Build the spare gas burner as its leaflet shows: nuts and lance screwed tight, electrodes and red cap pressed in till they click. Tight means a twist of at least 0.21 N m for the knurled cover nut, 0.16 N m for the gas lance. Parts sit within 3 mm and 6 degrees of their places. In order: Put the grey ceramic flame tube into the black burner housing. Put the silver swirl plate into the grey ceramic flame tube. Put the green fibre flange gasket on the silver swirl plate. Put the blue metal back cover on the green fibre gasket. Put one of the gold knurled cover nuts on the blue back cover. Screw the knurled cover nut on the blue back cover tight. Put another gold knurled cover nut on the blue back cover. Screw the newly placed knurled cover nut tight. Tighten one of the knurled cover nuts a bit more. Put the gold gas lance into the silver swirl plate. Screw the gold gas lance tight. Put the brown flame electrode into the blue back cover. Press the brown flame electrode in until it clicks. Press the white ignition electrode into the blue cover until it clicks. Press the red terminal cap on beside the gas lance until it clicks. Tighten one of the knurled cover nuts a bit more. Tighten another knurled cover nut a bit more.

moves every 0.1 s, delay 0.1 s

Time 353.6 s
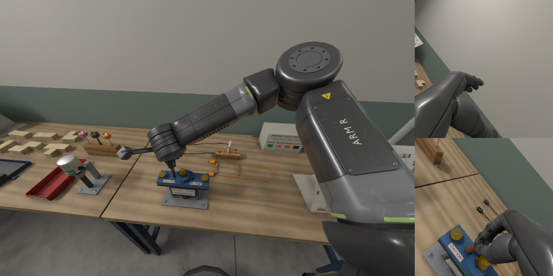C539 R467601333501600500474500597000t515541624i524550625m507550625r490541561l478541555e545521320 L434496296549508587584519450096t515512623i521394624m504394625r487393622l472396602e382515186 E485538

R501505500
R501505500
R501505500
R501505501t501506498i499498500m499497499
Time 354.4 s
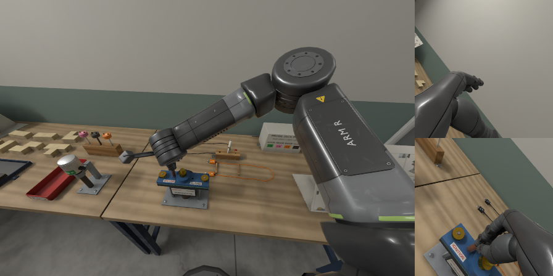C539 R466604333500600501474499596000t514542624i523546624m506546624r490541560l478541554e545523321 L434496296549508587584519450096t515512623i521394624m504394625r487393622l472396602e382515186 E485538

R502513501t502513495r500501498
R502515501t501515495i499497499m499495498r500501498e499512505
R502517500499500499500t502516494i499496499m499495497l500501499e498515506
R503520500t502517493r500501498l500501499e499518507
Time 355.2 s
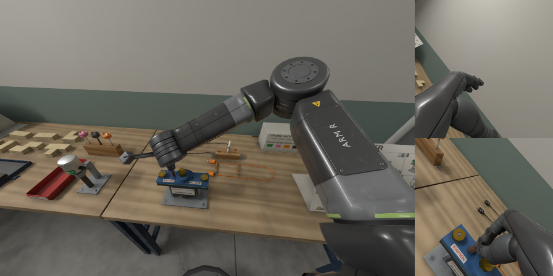C539 R466604334498600502474498597000t515540624i523542623m507544623r490543557l478542552e545527324 L433496296549508587584520450096t515512623i521394624m504394625r487393622l472396602e381515187 E485538

R499501503
Rt500507498i500503501m499503500r500499502l500499502
Rt501512496i499498499m499498499r500499501
Rt501508498i499500500m499499500r500499502
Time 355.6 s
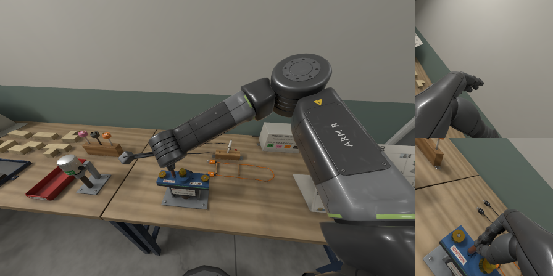C539 R466604333498600502474497597000t515541624i523546624m506546623r490542558l478541552e545525322 L434496296549508587584519450096t515512623i521394624m504394625r487393622l472396602e382515186 E485538

Rt501505498i500501500m500500501l501500501
R501500501499500500500t501497500i502508502m501509502r500500503l501499502
Rt500488500i501517502m501515501r500500504l501498503
R501498501499500499500t500486500i501521501m501519502r500499503l501498504
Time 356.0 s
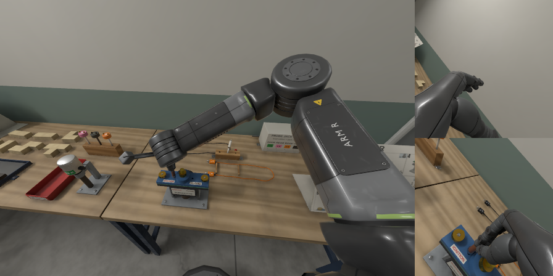C539 R466604333498600502474498597000t515540624i524548625m506547623r490542560l479540554e545525322 L434496296549508587584519450096t515512623i521394624m504394625r487393622l472396602e382515186 E485538

R501497502499500499500i501517500m501517502r500500502l501498503
R501497503i499514499m500518503r500500502l500500502
R501498501499500500500i499505500m499508501r500500502l500500502
R501497500i499501500m499502500
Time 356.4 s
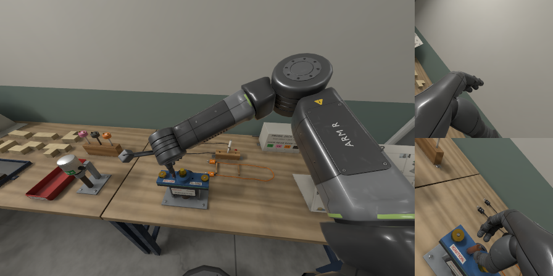C540 R466604333499600500474499597027t515527624i524568625m507568625r490542563l479538558e546525322 L434496296549508587584519450096t515512623i521394624m504394625r487393622l472396602e382515185 E485538

Rm500498500r500500502
Rr500499501l500501501
Rr500499501
Rr500499501
hold
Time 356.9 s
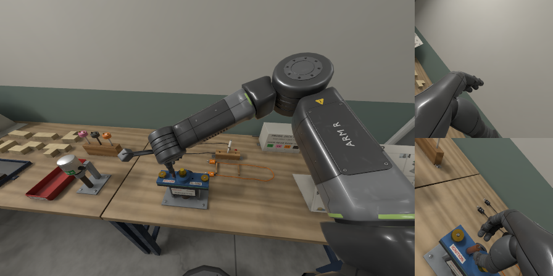C540 R466603333500600500474500597027t515526624i523568625m507568625r490540566l479539560e546525322 L434496296549508587584519450096t515512623i521394624m504394625r487393622l472396602e382515186 E485538

R501502500i500499500
R502506499499500499500
R502510499
R501511500
R501509500
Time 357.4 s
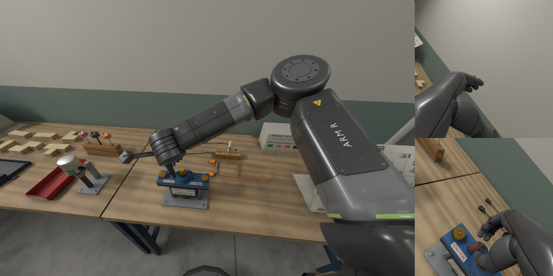C540 R466606333501600499474501597027t515526624i523567625m507568625r490540566l479539560e545526322 L434496296549508587584519450096t515512623i521394624m504394625r487393622l472396602e382515186 E485538

hold
R501501500
hold
Rt500504500i500495500m500495500
hold
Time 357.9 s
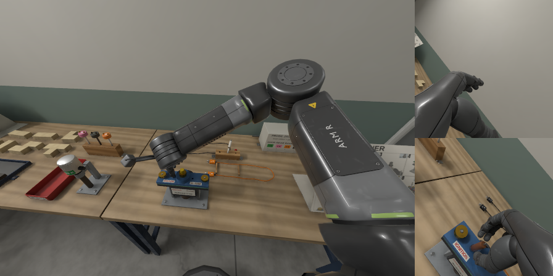C540 R466608333501600499474501596026t515526624i523567625m507568625r490540566l479539560e544528323 L434496296549508587584519450096t515512623i521394624m504394625r487393622l472396602e382515186 E485538

Rt500504500i500495500m500495500
Rt500504500i500495500m500495500
Rt500504500i500495500m500495500
Rt500504500i500495500m500495500
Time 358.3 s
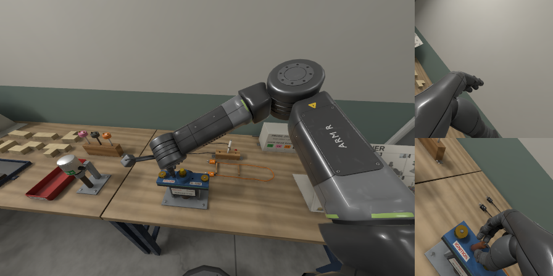C540 R466608333501600499474501597015t515531624i523560626m507561626r490540566l479539560e544528323 L434496296549508587584519450096t515512623i521394624m504394625r487393622l472396602e382515186 E485538

Rt500504500i500494500m500494500
Rt500504500i500494500m500494500
Rt500499500i500494500m500499500
Rt501506498i500498499m500497498
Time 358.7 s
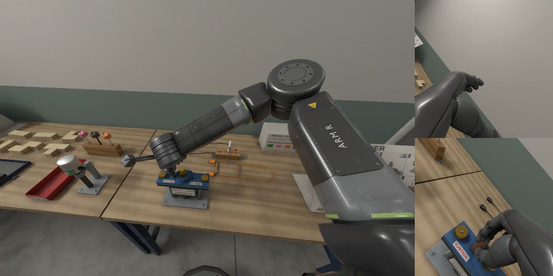C540 R466608333501600499474501596007t515533625i524555626m507556626r490540566l479539560e544528323 L434496296549508587584519450096t515512623i521394624m504394625r487393622l472396602e382515186 E485538

Rt501514495i499496497m499495496r500500498l500500498
Rt502520493i498494496m499492495r500500497
Rt501515495i498495497m499493497l501500497
Rt501513496i498494498r500500497
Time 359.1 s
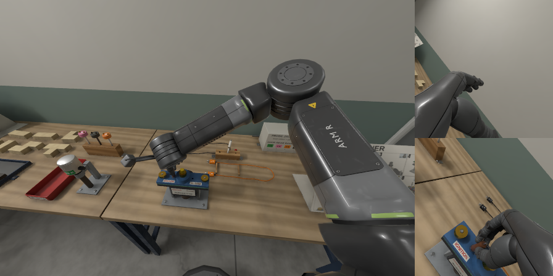C540 R466608333501600499474501597005t516536624i524554625m506556625r490540564l479539558e544528323 L434496296549508587584519450096t515512623i521394624m504394625r487393622l472396602e382515185 E485538

Rr500500497l501501497
hold
Rr500500497l500500498
Rt500513496l500500498
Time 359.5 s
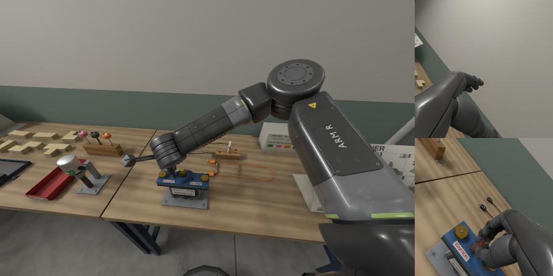C540 R466608333501600499474501597005t516536624i523555625m506556625r491540561l479540555e544528323 L434496296549508587584519450096t515512623i521394624m504394625r487393622l472396602e382515186 E485538

Rr500501497l500500498
hold
Rl500501498
Rr499501498
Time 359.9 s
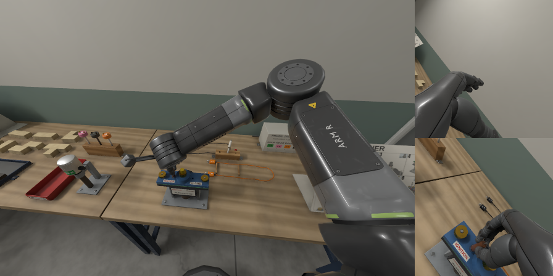C540 R466608333501600499474501597005t516536624i523555625m506556625r491541558l479540553e544528323 L434496296549508587584519450096t515512623i521394624m504394625r487393622l472396602e382515186 E485538

hold
hold
Rr500502499l500501499
hold
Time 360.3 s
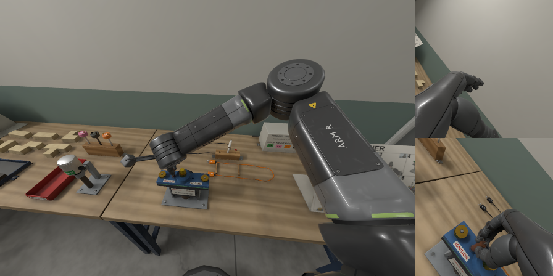C540 R466608333501600499474501597005t516536624i523555625m506556625r490542556l478541551e544528323 L434496296549508587584519450096t515512623i521394624m504394625r487393622l472396602e382515186 E485538

hold
hold
hold
Rt499512496
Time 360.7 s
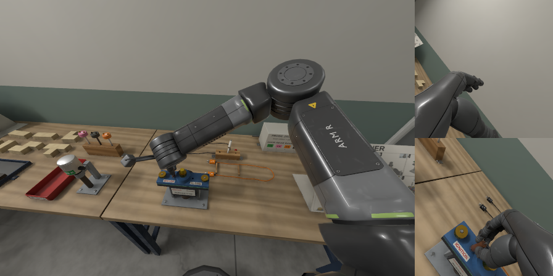C540 R466608333501600499474501597005t516536624i523555625m506556625r490543555l478542551e544528323 L434496296549508587584519450096t515512623i521394624m504394625r487393622l472396602e382515186 E485538

hold
hold
hold
hold
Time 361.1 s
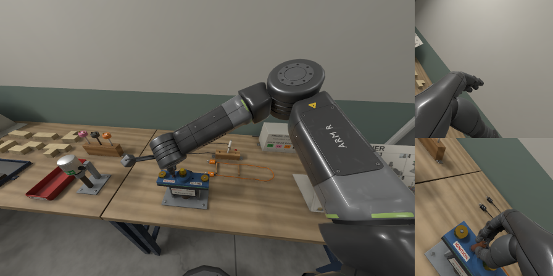C540 R466608333501600499474501597005t515536624i523554625m506556626r490543555l478542551e544528323 L434496296549508587584519450096t515512623i521394624m504394625r487393622l472396602e382515186 E485538

hold
R501492501
R501484501
R501475500e504485494
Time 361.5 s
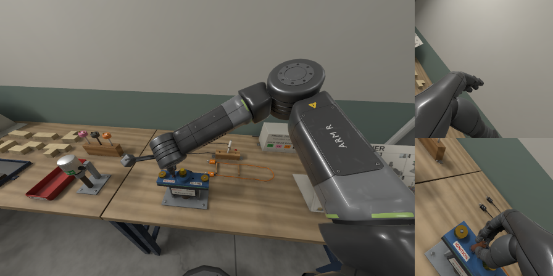C540 R466606333501600499474501596005t515536624i523554625m506556626r490543555l478542551e545526322 L434496296549508587584519450096t515512623i521394624m504394625r487393622l472396602e382515185 E485538

R501469500e505481492
R501465500
R501464500
R502465500
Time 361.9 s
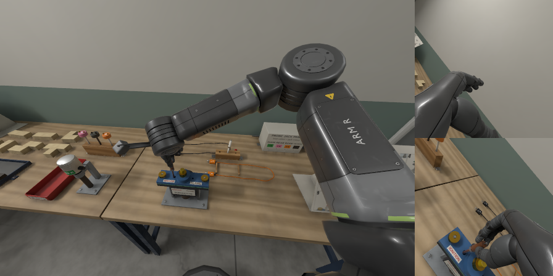C540 R466595333500600499474501597005t515536624i523554625m506556626r490543555l478542551e547520320 L434496296549508587584519450096t515512623i521394624m504394625r487393622l472396602e382515186 E485538

R503464501500501500500
R505462501500502500500e508482490
R509463499500504500500e509481489
R520469498500508500500e515484490
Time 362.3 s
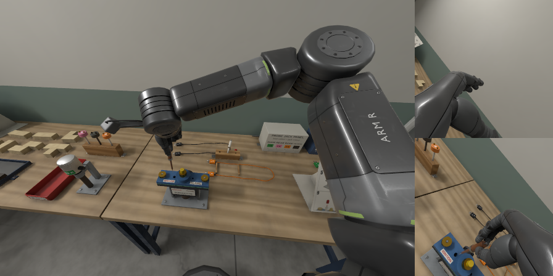C540 R468578333500600499476501597005t515536624i523554625m506556626r490543555l478542551e552512315 L434496296549508587584519450096t515512623i521394624m504394625r487393622l472396602e382515185 E485538

R530481498500513501500e519488491
R535501497499516501500
R534520497499516501500
R525533498499514500500t498513495i499493497m500492496
